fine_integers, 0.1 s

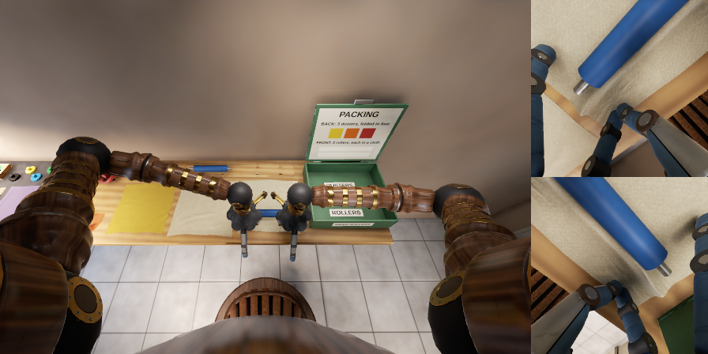R 416 -108 20, 0 0 -100, -1 -100 0, 0, tips 0 -8 181, 129 0 171, -1 4 181, -129 0 171. L 419 81 21, 0 0 -100, -1 -100 0, 0, tips 0 8 182, 116 0 177, 0 -5 182, -116 0 177. Base. Head 0 56. Camera 106 0 873, 56 0 -83, 0 -100 0
41626,-10841,2048,-31374,107,36,0,0,-849,18105,12897,2,17114,-60,412,18125,-12897,2,17114,41916,8071,2091,31414,-91,1,0,0,795,18185,11608,13,17709,11,-466,18152,-11624,2,17654,0,0,0,-11,9781

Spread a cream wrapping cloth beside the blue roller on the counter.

41801,-10859,1691,-31382,105,3,35,0,1734,16378,12924,2,17113,-17,-3012,15773,-12924,2,17113,42037,8063,1938,31408,-87,20,0,0,-1877,16426,11568,13,17727,12,2997,15807,-11590,2,17670,1,-10,1,-7,9779
